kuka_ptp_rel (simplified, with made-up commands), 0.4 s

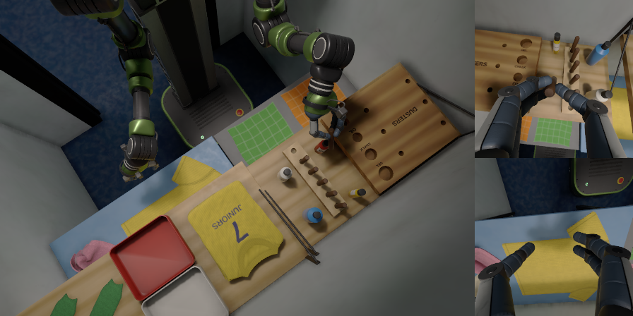R joints 28 -17 114 145 78 63, 320 -420 202, 0 0 -100, 0 100 0, 60, tips 0 -39 145, 12 38 146, -12 38 146. L joints -7 17 124 33 -96 101, 616 112 510, 64 4 -77, 4 -100 -3, 5, tips 0 9 144, 12 -12 145, -12 -13 146. Torso joints 769. Base. Camera 664 -231 1376, -16 10 -98, 57 82 0

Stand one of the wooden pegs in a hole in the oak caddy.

R: GRIP(59.9)
L: PTP_REL {A1 6.01, A2 4.21, A3 -6.36, A4 1.80, A5 -0.86, A6 -4.15}
L: GRIP(0.0)
